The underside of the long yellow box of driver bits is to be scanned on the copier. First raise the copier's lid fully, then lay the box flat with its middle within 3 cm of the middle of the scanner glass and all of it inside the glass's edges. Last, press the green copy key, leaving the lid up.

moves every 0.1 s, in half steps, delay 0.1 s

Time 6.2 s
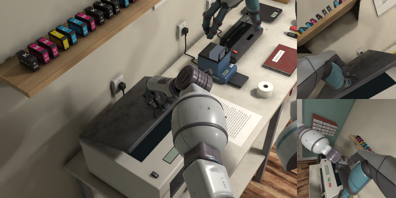C545 R554653479500600500401499486119t521486652i530630654m506630655e638677542 L494724479487599510579517441003t521460654i530437653m506435653e534681344

L448434540498500496500t502483495i500504498m500502499
L453448536498500496500t502483495i500505498
L460462529t502482494i499506497
L472476520t502482494i499507497m500502499
Lt502481494
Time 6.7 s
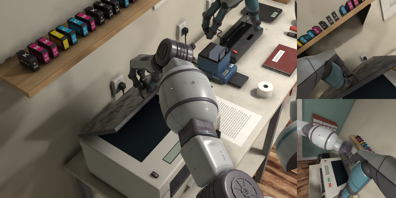C545 R554653479500600500401499486119t521486652i530630654m506630655e638677542 L484710487491599507580512441001t522458653i530437653m506436653e536680356

Li500508497m500503499
L496500502500500500500t503480493i500509496
Lm500504498
Lt503479493i500510496
R499502504t500501501i500499501m500498500 Lt502484495i500508497
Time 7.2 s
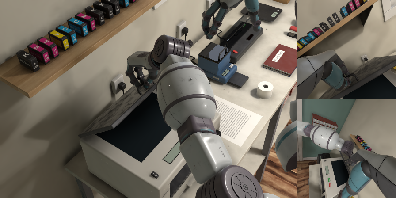C545 R554653479500600500401499486119t521486652i530630654m506630655e638677542 L484709487491599507579512440000t521457653i530437653m506436653e536680357

R502510518500504500500t500505501i500495501m500495500 L496498502t501495499i500502499m500501500
R504518538500510500500t500506501i500494501m500492500 Lt500501500i499500500m500499500
R508532568501518503500t500506501i500496500m500495500 L496496502i499499500
R511542589501524503500t500505501i500501499m500495500 L499494502502500501500t500500499i500499500m500498500
R515552601502528504500i500504498m500496500 L504484498505502503500t500500499i500498499
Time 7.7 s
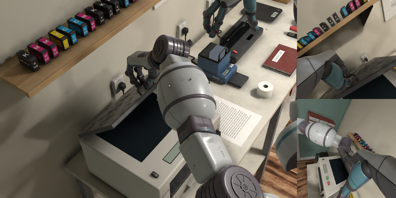C545 R556658488498600500400498494109t521492653i530619657m506623654e639687548 L483709487490599507579512441005t522461654i529436653m505435653e536680357

R515554605502530504500t500502500i500505498m500497500 L511472491510508507500t500501499i500497500m500496500e509476465
R512560601502528504500i500505498 L519460482517512511500t500504500i500490501m500491501e515464438
R507564595503526502500t500500499i500505498e476600540 L528458475522516514500t500507500i500487502m500487501e509472420
R499564578503522502500t500501500i500507498m500498500e477590531 L530476472522516514500t500504500i500488501e496498416
R493560562504516501500t500509501i500502499m500496500e494572520 L526498474520516513500t500501500e481526420
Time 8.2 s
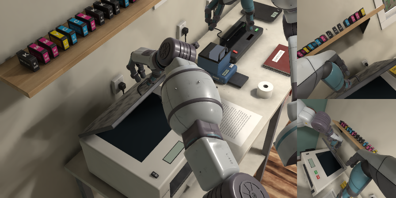C545 R558671511495600500401495516103t521495653i529618657m506620654e635707557 L487702485484597519574524437017t522464653i530427654m505426654e538675346

R488558554503514499500t500501500i501507498m500500501e511558512 L525512476520514513500t500498500e476536427
R486560551503512499500i501504498m500501500e533546505 L525514476521514512500m500499500e481534430
R486560546503510499500i501506498e560534499 L528512475519516510500e486534431
R488564544504510501500i500505498e590516487 L531514475518516512500
R481576550503510502500i500505498e620502474 L535516473523518515500
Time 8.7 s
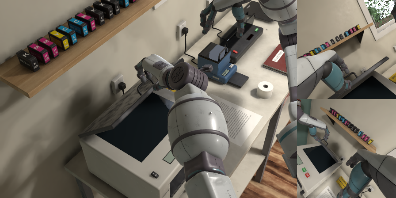C545 R555688526495600501404495528101t521497653i530618657m506619655e644723559 L494703479476589540560546434024t522465653i530420654m505420654e534684324

R474590557503512502500t500499500i500505498e634494464 L535522468527520518500
R471598562501512503500t500504500i500507498m500499500e609502466 L531532468528522519500
R469600561501512503500t500511501i500503499m500496500 L528542473530522517500
R467600562501512503500t500499500i500507498m500501500 L517558482530522517500
R467598562501512503500i500504498 L508568488528522519500
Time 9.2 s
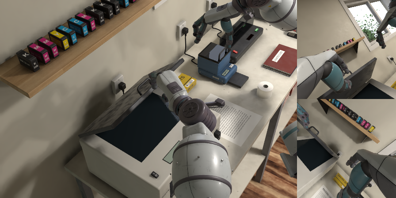C545 R548711540494600503407494537095t521503654i530618657m506617654e666725553 L502709473471572563539569439024t522465653i530420654m505420654e526710307

R468598563501512503500i500505498 L502574494528522519500
R472598561502512504500i500504498m500501500 L496572495528522519500
R472600561503512502500i500505498e522520493 L475560510527520518500e491682513
R471600562503512502500e515520495 L448544528522516514500e495650537
R467602565501512503500t500503500i500508498m500499500e509516497 L429514542516512508500e494588553
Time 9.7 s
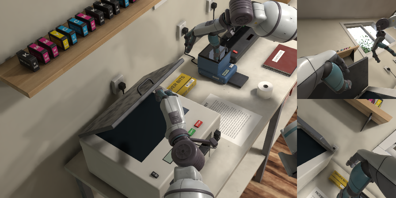C545 R540735555493600504412492546102t521496653i529618657m506620654e672730551 L500724473474550583516587453024t522465653i530420654m505420654e522753307

R469602566501512503500t500509501i500503499m500496500e507510497 L426482547511506505500e490522556
R470602564501512503500t501516501i500498500m500494500e502508501 L428452548e485474559
R471602562503512502500t500497500i500505499m500501500e496508502 L431444550m500496501e485444559
R468602563503512502500t500492499i500504498e489510505 L431442550m500496502e486422558
R468602563502510501500i501501499e486510507 L432446549m500495502e490408551
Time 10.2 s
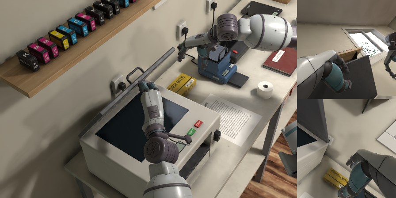C545 R533758568492600505416491554090t522507655i529620656m506616655e672732552 L486718483476544587511590458023t522465653i530420654m506423653e519752318

R467604557501508503500e480510508 L440454544500500500500m499494502e495414547
R469604551501508503500t500502500i500499500m500499500e476510511 L449462538
R468604541t500499500i500498500m500501500e471508512 L460476529m499493502
R465602535t500499500m500501500e470512513 L470484521m499493502
R471584526m500501500e471510512 L481492511
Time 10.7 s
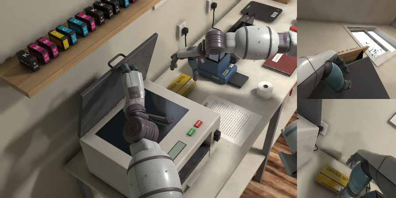C545 R525783582492600505420490559102t521498653i530621655m506619654e666735554 L472708493477544587511590458023t522465653i530420654m506422654e518732329

R479562517e477510509 Lm500494502
R489536509 Lm499491503
Lm499490503
hold
Lm499489502
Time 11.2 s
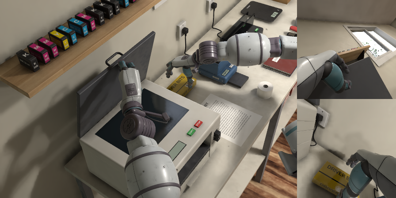C545 R520797585492599506420490559104t521496653i530620655m506620654e661736557 L470706494476543587511590458023t522465653i530420654m506423654e518731331

Lm499489502
hold
R499502502 Lm498488503
R498502503
R498504503 Lm498487503
Lm498487504
Lm498486504
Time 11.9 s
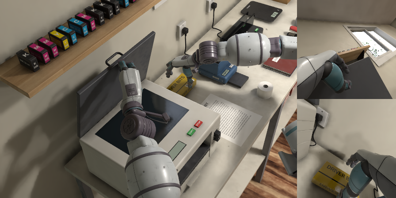C545 R520797586491599506420490559104t521496653i530620655m506620654e661736557 L470706494476543587511590458023t522465653i530420654m506422654e518731331

hold
hold
R499508502 L504500491498498496500t500503500i500496500m498483503
R498514503 L519500474494494494500t500507500i500493500m498478502
R496522502 L540500450490492493500t500510500i500490500m499476500
R497526501 L558500430488488492500t500511500i500489500m500487498
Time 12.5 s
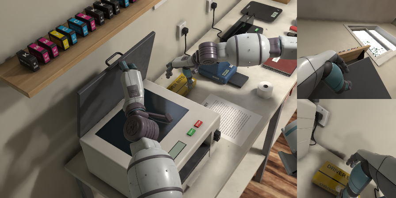C545 R519800586492599506420490559104t521496653i530620655m506620654e660736557 L474707490474547585515588456043t521470653i530414654m504401656e518733325

R498530499 L561502411485484490500t500511500i500488500m502498498
R498532499e492508502 L550510402482480488500t500512500i500488500m502502499
R497532501500498500500e494506501 L528516396478478486500t500512500i500489500m501499499
R497530501e494508501 L509526396478476483500t500512500i500489500m500494500
R499528502 L496522397475476484500t500512500i500489500m500491500
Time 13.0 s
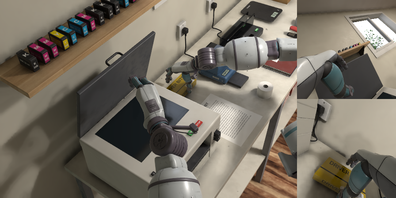C545 R519807586492599506420490559104t521496653i530620655m506620654e659737557 L483710465466561571532579447072t521488653i530396654m506395654e523733303

R501528498 L492528396473474482500t500512500i500489500m500490500
R500522500 L491526398473474482500t500512500i500489500m500489500
R500516500 L491528398475474484500t500511500i500489500m500489500e541436434
R500510500 L488528399475474484500m500492500
L489526400475474484500t500504500
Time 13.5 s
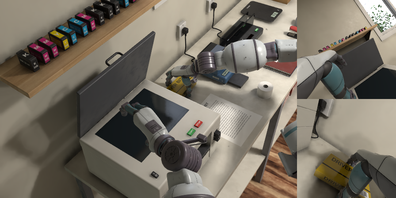C545 R519812586492599506420490559104t521496653i530620655m506620654e658737557 L481718438463579548555561443106t521505653i530379654m506379655e532719285

L490530402473474482500
L490524410477476485500
L492518428482480488500
L492514450487486491500
L497508476492492495500
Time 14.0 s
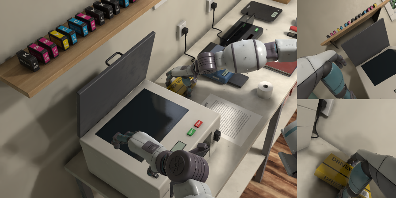C545 R519812586492599506420490559104t521496653i530620655m506620654e658737557 L479724417465589529571545446108t521506653i530378654m506378654e539712276

hold
L500500500
hold
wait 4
R500498500
hold
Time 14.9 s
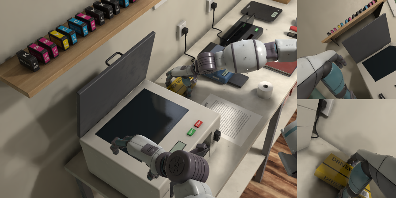C545 R519813586492599506420490559104t521496653i530620655m506620654e658737557 L478725415466591526573542446108t521506653i530378654m506378654e540711276

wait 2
Rt500503500i500498500m500497500
Rt500504500i500496500m500495500
Rt500504500m500495500
Rt500504500i500497500m500495500
Rt500504500i500497500m500495500
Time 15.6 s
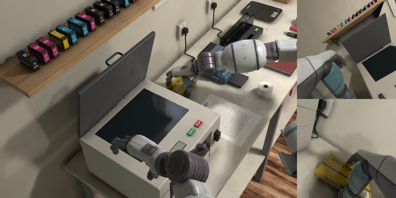C545 R519812586492599506420490559095t521500653i530616655m506616654e658737557 L478725415466591526573542446108t521506653i530378654m506378654e540710276

Rt500504500i500497500m500495500
Rt500504500i500497500m500499500
Rt500504500i500497500m500501500
Rt500499500i500497500
Rt500503500i500499500m500498500
Rt500511501i500494501m500495500
Rt501521500i500489501m500492500
R501492498t501522499i500487500m500492499e506506499
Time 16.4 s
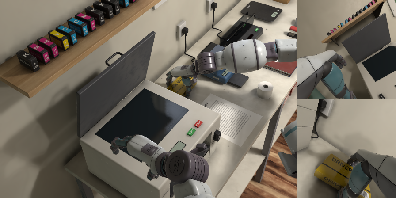C545 R519812586492599506420490559086t521505654i530612655m506612655e658737557 L478725415466591526573542446108t521506653i530378654m506378654e540711276

R503476499t501521499e507504497
R505450496i500487500m500492499e515498495
R510426492e519490493
R515406484e525486490
R525402476e532488488
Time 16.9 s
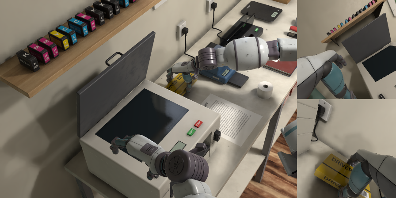C545 R520802585491599506420490559084t522507654i530611655m506611654e662736556 L478725415466591526573542446108t521506653i530378654m506378654e540711276

R530396469e533486486
R533398464e533488486
R536400464e533488486
R536398464500502500500e528490487
R535398465e525486488
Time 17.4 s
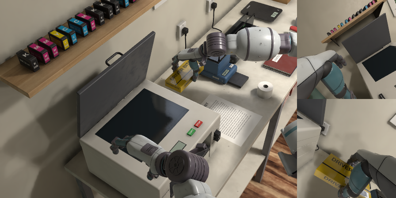C545 R528777577491599506420489559084t522507654i530611655m506611654e671733552 L478725415466591526573542446108t521506653i530378654m506378654e540710276

R533398464e518490490
R534402467e515488491
R534406467e512490493
R528420473e508488496
R519438479e504490498
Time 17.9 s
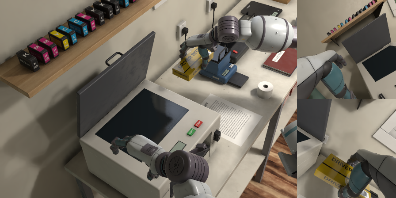C545 R536755570491599506420489560084t522507654i530611655m506611654e674731550 L478725415466591526573542446108t521506653i530378654m506378654e540711276

R510464488e500496500
R506484494
hold
hold
R500498500
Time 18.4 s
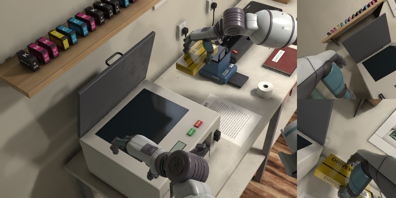C545 R539746567491599506420489560084t522507654i530611655m506611654e675730550 L478725415466591526573542446108t521506653i530378654m506378654e540710276

R498498496
R488498485
R476498467
R457498445
R441500425e435490526
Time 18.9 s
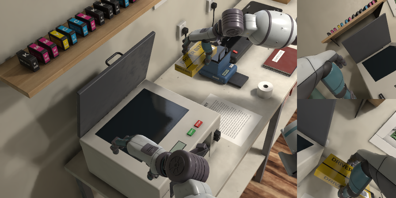C545 R536746563491599506420490560084t522507654i530611655m506611654e671728552 L479725415466591525573542446108t521506653i530378654m506378654e540710276

R431500412e417494532
R430500406e407498532
R428500405e396496530
R428498405e388502529
R428498405e378506525
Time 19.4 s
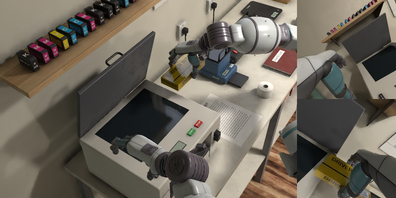C545 R519746540492599506420490560084t522507654i530611655m506611654e647728560 L478725415466591525573542446108t521506653i530378654m506378654e540711276

R429498408e369520521
R430500406
R428500405
R428502405
R428500405
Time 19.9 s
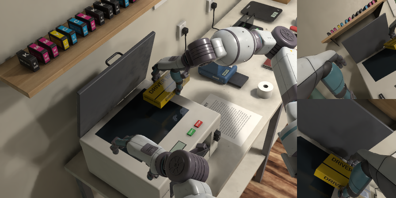C545 R501746517492599506420490560084t522507654i530611655m506611654e611734562 L478725415466591525573542446108t521506653i530378654m506378654e540710276

R430500406
R429500408
R433508413
R440516420500500500500
R464536450e443522477
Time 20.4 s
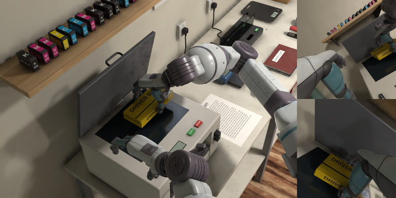C545 R484747494492599506420490560084t522507654i530611655m506611654e575746553 L478725415466591525573542446108t521506653i530378654m506378654e540710276

R485550478e496510499 L502498501
R500546500e519500508
R503530502
R502514501
L499504497
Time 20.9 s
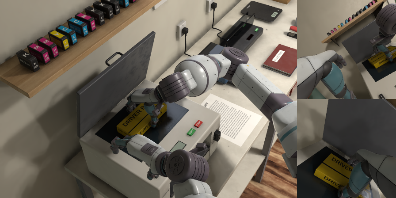C545 R480757489492599506420490560084t522507654i530611655m506611654e575747553 L479724415466591525573542446108t521506653i530378654m506378654e540710276

hold
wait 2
Rt500510500i500494500m500496500
R500502500t499500500i500499500m500499500
Rt500499500i500501500m500501500
R500498500 L501500503
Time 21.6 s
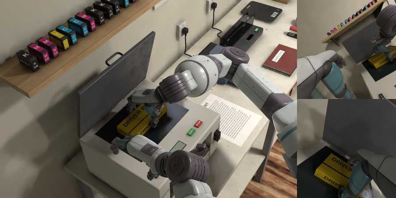C545 R480757489492599506421490560086t521505653i530612655m506612654e575747553 L479725415466591526573542446108t521506653i530378654m506378654e540710276

R502480501t501500500i500501500m500501500 L508502517
R502460501i500501500m500501500 L517504535
R508432510t500496500i500505500m500505500 L533508560
R519422522t500490500i500509500m500509500 L544512582
R544434550t499489500i500509500 L552514596e468476577
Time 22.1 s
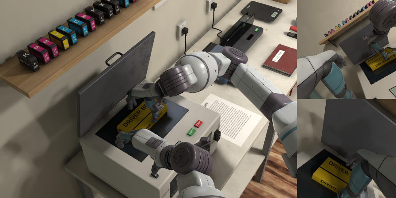C545 R482745491492599506420490560097t522500653i530618655m506617654e573745552 L484726426466591526573542446108t521506653i530378654m506378654e536709284

R566458574t500493500i500505500 L554514603
R580474589 L559514603
R584478591i500499500 L559512603
R582482590 L556514601
R580482589e662458520 L552514599
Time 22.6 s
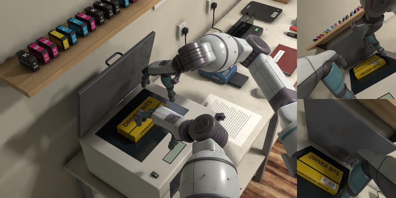C545 R500738511492599506420490560109t522493653i530622655m506622654e604736562 L498730451466591525573542446108t521506653i530378654m506378654e528703307

R578482589e655466508 L554514600
R579482590e650472498 L554514600
R578484589e638480490 L556518601
R572484583e622488485 L550520595e506464600
R556488563e594496485 L538540573e520444578
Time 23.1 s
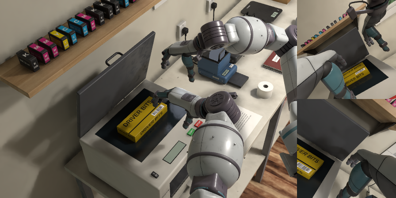C545 R519734534492599506420490560109t522493653i530622655m506622654e640730561 L511734477466591525573542446108t521506653i530378654m506378654e526698334

R541492544e563500489 L525558545e525442553
R520494520 L510566518e511476527
L502564504
R496502499 L495556497
L497544498
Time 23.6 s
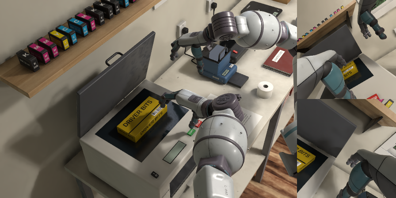C545 R525733540491599506420490560109t522493653i530622655m506622654e649730559 L515748483466591525573542446108t521506653i530378654m506378654e528692342

R502500501 L500532500e487528501
L504524501e486534503
R502500501 L500520500e489528502
Le493518503
L493518503t503506499
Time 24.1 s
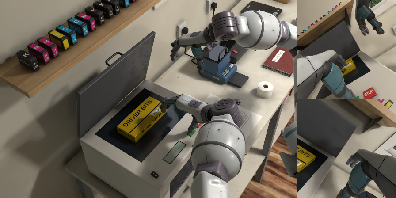C545 R525732539492599506420490560109t522493653i530622655m506622654e649730559 L515752482468591525574541446103t520502654i530378654m506378654e526698342

Lt502507499
L498518503501500506500
Lt503508499
Lt503509498
R496502502 Lt503510498
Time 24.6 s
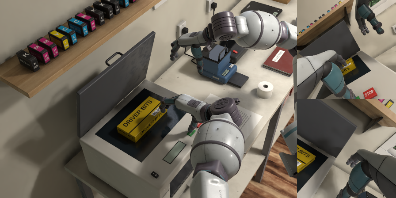C545 R525733540492599506420490560109t522493653i530622655m506622654e649730559 L515752482468592524574540445104t520502654i530378654m506378654e526698342

Lt503510498
R496502502 Lt503511498
L499518502
Lt504512497
Lt504513497
Rt500497500i500504500m500504500 L499510502t504517496i500496500m500496500
Rt500495499i500503500m500506500 L499494502t504520495i500494500m500494500
Ri500505499 L500468500t503520494
